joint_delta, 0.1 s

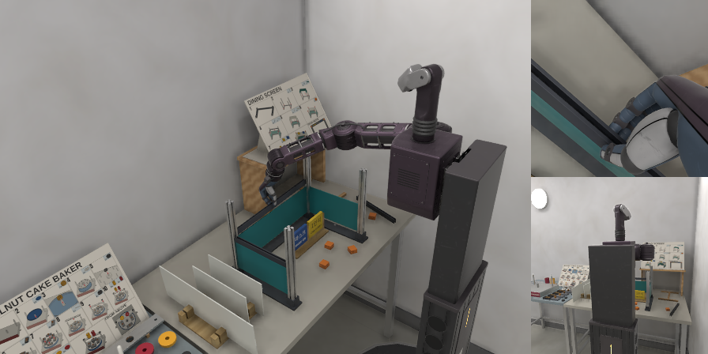R joints 84 -4 -108 47 83 -63 55, 588 80 194, -33 -2 -94, 94 4 -33, 9, tips 12 27 104, 17 48 105, 4 49 105, -11 47 103, -23 45 92. Torso joints 794. Base. Camera -403 1174 1157, 59 -64 -50, -76 -65 -7

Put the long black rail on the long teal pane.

R500497498496498500501491t501517494i500487495m500498499r501496498l500500500 B500500500
